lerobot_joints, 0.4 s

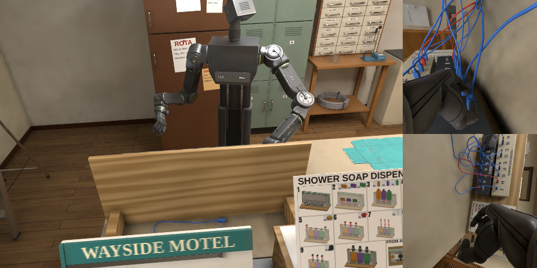R joints -19 12 29 127 42 -61 -83, 417 -380 152, 55 -48 -68, 65 76 0, 16, tips 14 19 91, 14 60 91, 5 37 62, -8 34 55, -18 33 50. L joints 51 36 -78 71 51 -13 -45, 651 156 71, 70 15 -70, -23 97 -3, 5, tips 15 -26 91, 15 -49 92, 5 -38 52, -8 -36 47, -18 -35 42. Torso joints 816. Base. Camera 1698 148 1019, -82 -18 -54, -19 98 -4
{"right_j1.pos": -18.7, "right_j2.pos": 12.0, "right_j3.pos": 29.2, "right_j4.pos": 127.4, "right_j5.pos": 41.7, "right_j6.pos": -61.1, "right_j7.pos": -83.1, "right_grip.pos": 20, "right_thumb_x.pos": 14.1, "right_thumb_y.pos": 19.3, "right_thumb_z.pos": 90.7, "right_index_x.pos": 14.3, "right_index_y.pos": 59.6, "right_index_z.pos": 91.5, "right_middle_x.pos": 5.4, "right_middle_y.pos": 36.7, "right_middle_z.pos": 62.0, "right_ring_x.pos": -8.1, "right_ring_y.pos": 33.7, "right_ring_z.pos": 55.3, "right_little_x.pos": -17.9, "right_little_y.pos": 33.0, "right_little_z.pos": 49.8, "left_j1.pos": 51.2, "left_j2.pos": 35.8, "left_j3.pos": -77.7, "left_j4.pos": 71.2, "left_j5.pos": 51.2, "left_j6.pos": -12.6, "left_j7.pos": -44.8, "left_grip.pos": 6, "left_thumb_x.pos": 14.6, "left_thumb_y.pos": -25.9, "left_thumb_z.pos": 90.7, "left_index_x.pos": 15.2, "left_index_y.pos": -48.9, "left_index_z.pos": 92.3, "left_middle_x.pos": 5.1, "left_middle_y.pos": -38.1, "left_middle_z.pos": 51.8, "left_ring_x.pos": -8.2, "left_ring_y.pos": -36.3, "left_ring_z.pos": 46.5, "left_little_x.pos": -18.2, "left_little_y.pos": -35.4, "left_little_z.pos": 42.4, "t1.pos": 816.1, "forward.pos": 0.0, "left.pos": 0.0, "turn_left.pos": 0.0}

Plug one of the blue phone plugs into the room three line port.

{"right_j1.pos": -18.7, "right_j2.pos": 12.0, "right_j3.pos": 29.2, "right_j4.pos": 127.4, "right_j5.pos": 41.7, "right_j6.pos": -61.2, "right_j7.pos": -83.1, "right_grip.pos": 20, "right_thumb_x.pos": 14.1, "right_thumb_y.pos": 19.4, "right_thumb_z.pos": 90.7, "right_index_x.pos": 13.7, "right_index_y.pos": 60.5, "right_index_z.pos": 91.1, "right_middle_x.pos": 5.4, "right_middle_y.pos": 36.7, "right_middle_z.pos": 61.3, "right_ring_x.pos": -8.1, "right_ring_y.pos": 33.6, "right_ring_z.pos": 55.4, "right_little_x.pos": -17.8, "right_little_y.pos": 33.1, "right_little_z.pos": 49.9, "left_j1.pos": 54.7, "left_j2.pos": 35.4, "left_j3.pos": -82.8, "left_j4.pos": 68.7, "left_j5.pos": 57.6, "left_j6.pos": -10.0, "left_j7.pos": -47.2, "left_grip.pos": 0, "left_thumb_x.pos": 15.7, "left_thumb_y.pos": -37.4, "left_thumb_z.pos": 85.0, "left_index_x.pos": 17.1, "left_index_y.pos": -37.9, "left_index_z.pos": 85.4, "left_middle_x.pos": 5.2, "left_middle_y.pos": -37.4, "left_middle_z.pos": 52.4, "left_ring_x.pos": -8.3, "left_ring_y.pos": -36.6, "left_ring_z.pos": 46.4, "left_little_x.pos": -17.9, "left_little_y.pos": -35.5, "left_little_z.pos": 42.3, "t1.pos": 816.1, "forward.pos": 0.0, "left.pos": -0.1, "turn_left.pos": 0.0}
